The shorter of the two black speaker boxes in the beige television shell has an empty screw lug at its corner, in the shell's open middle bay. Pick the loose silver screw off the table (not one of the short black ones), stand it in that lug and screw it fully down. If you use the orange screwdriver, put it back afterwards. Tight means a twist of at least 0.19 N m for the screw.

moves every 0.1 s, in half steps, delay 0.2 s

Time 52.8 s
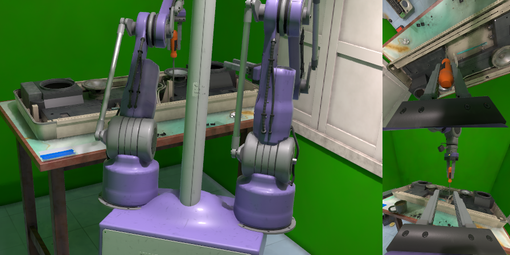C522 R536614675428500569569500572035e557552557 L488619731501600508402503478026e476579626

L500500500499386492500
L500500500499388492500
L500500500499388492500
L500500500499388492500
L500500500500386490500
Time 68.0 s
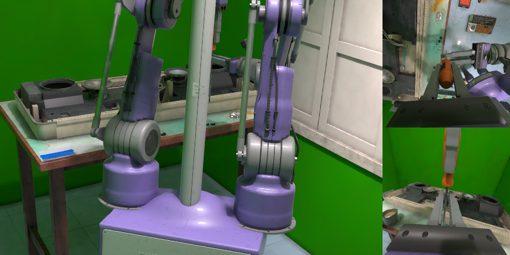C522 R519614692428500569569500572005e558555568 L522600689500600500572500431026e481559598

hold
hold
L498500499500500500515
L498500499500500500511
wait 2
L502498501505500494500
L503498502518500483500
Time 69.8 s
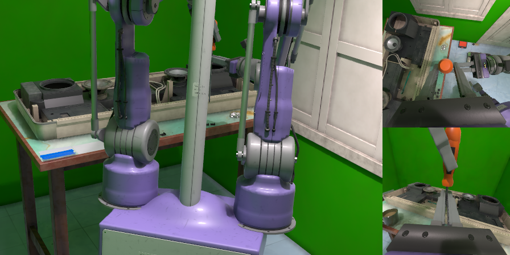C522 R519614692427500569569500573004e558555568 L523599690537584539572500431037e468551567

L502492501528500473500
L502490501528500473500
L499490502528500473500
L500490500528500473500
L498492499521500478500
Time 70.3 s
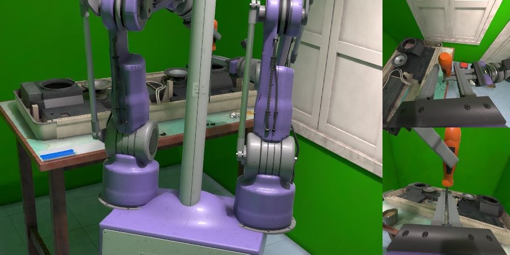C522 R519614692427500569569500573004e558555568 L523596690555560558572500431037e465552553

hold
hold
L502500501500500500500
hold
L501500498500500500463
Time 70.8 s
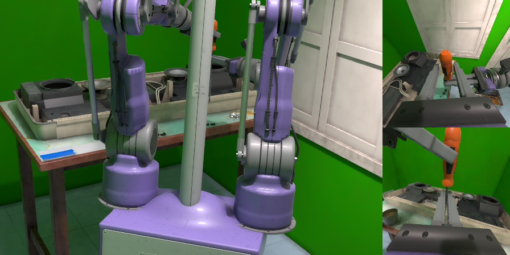C522 R519614692428500569569500572004e558555568 L523595690563542565572500431037e466552548

hold
L500500500
hold
hold
hold
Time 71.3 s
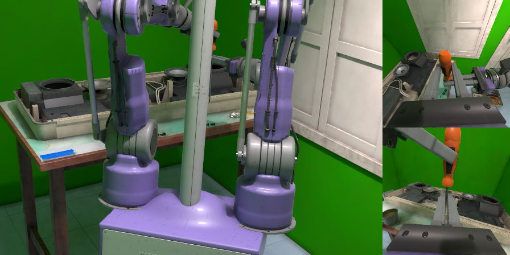C522 R519614692427500569569500573004e558555568 L523595690563542565572500431025e466552548

hold
hold
R500500500500500500526
hold
hold
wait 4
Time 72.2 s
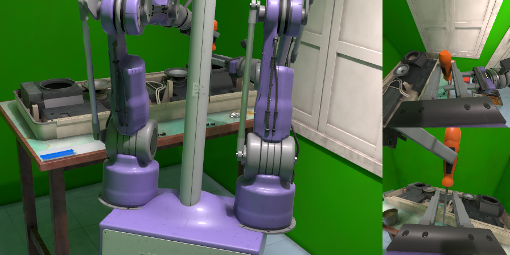C522 R519614692427500569569500573030e558555568 L523595690563542565572500431025e466552548

L500500500
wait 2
R520500480500500500507
R543500460500500500517 L497502498499500502500
R559500445 L474506485492502511500
R564498438500500500522 L448512476485506524500
R563498437 L433516472480508530500
R558500443500500500505 L429516471477506530500
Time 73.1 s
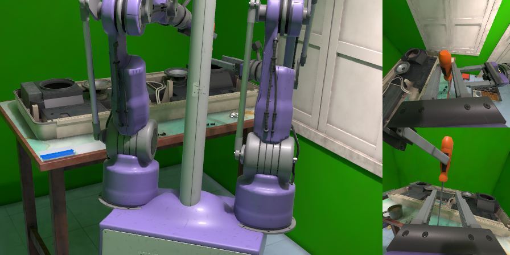C522 R528614683428500569569500572053e558554563 L519596688561548563571501430025e466553547

R549502455 L430516470479506532500
R537500465 L430516470479508532500
R519500482 L429516469479508532500
L427514470479506532500
L427514470477506533500
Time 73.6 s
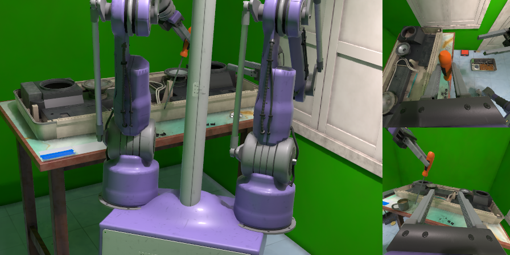C522 R541614670428500569569500572060e557552555 L501600680548574547565506424025e470553547

R500500500 L427516470477508533500
L426518469477508530500
L424522468477508530500
L420528467479508532500
L418536466479508532500
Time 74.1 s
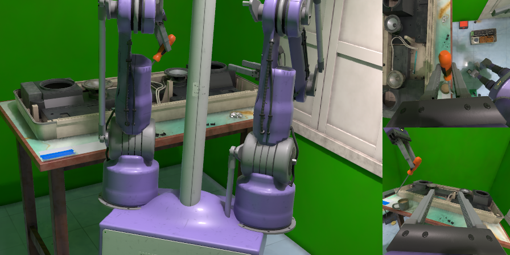C522 R541614670428500569569500572060e556552555 L481604672527592528558508419025e472552551

L414546465477506533500
L411554465477506533500
L411560465479508532500
L411566465480508530500
L414572468482506527500
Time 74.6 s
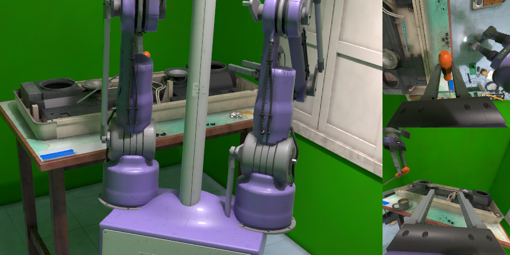C522 R541614670428500569569500572060e556552555 L459616662500600508550507414025e474552554

L416574469483506525500
L417576470483506525500
L420576470483506525500
L422578471483506525500
L426580472483506522500
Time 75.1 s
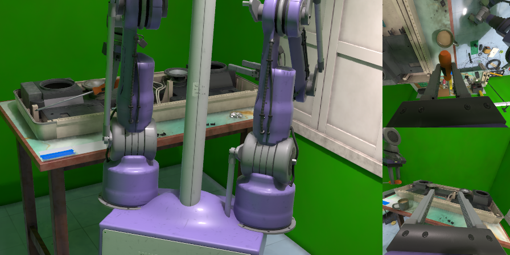C522 R541614670428500569569500572060e556552555 L437635654477597492544503410025e474551559

L444588478487504518500
L462598484492502511500
L483604490495502506500
L498600493
L502584497
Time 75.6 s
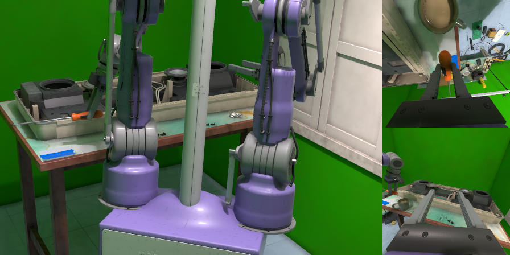C522 R541614670428500569569500572060e556552555 L422659648462591483541500409025e472551572

L502566497
L501546498
L501530498
L501520498
L501516498
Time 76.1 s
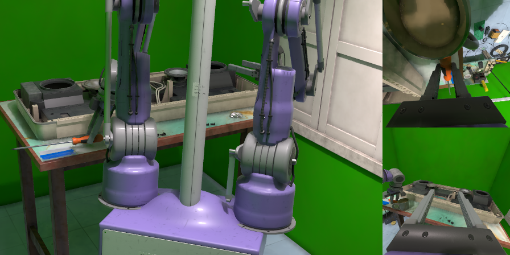C522 R541614670428500569569500572060e556552555 L422678647461591483540500409025e468554588

L500510500
hold
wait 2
L500500500500500500515
hold
hold
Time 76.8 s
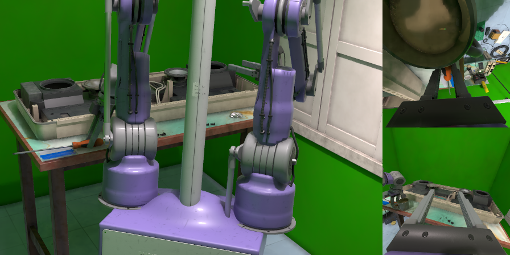C522 R541614670428500569569500572060e556552555 L422681646462591483540500409025e467555591

hold
L500482500500500500506
L500448500
L498418499502500501509
L494402495
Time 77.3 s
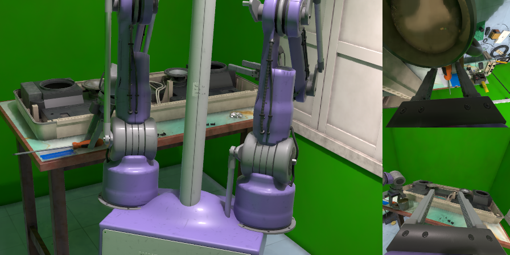C522 R541614670428500569569500572060e556552555 L422679647462591483540499409046e467555590

L488396493500500500509
L482396494
L480408493499500502506
L483426492
L489452494
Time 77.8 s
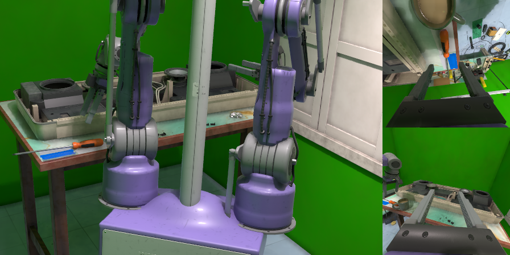C522 R541614670428500569569500572060e556552555 L420654646462591483540500409064e473551570

L494478498500500500500
hold
hold
hold
hold
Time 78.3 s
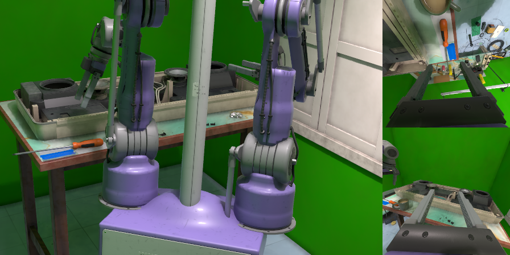C522 R541614670428500569569500572060e556552555 L417643644462591483540500409070e475551564

hold
hold
hold
hold
hold
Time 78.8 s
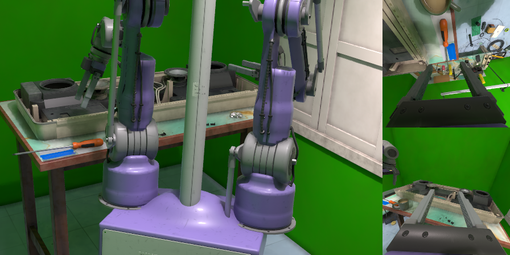C522 R541614670428500569569500572060e556552555 L417643645462591483540500409070e475551564

hold
hold
hold
hold
hold
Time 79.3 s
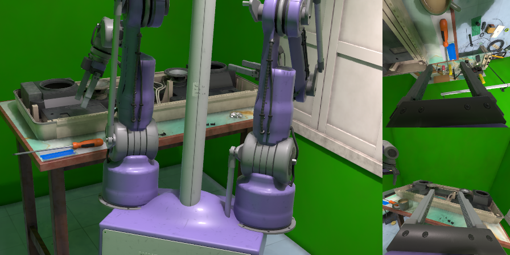C522 R541614670428500569569500572060e556552555 L417643645461591483540500409070e475551564

done
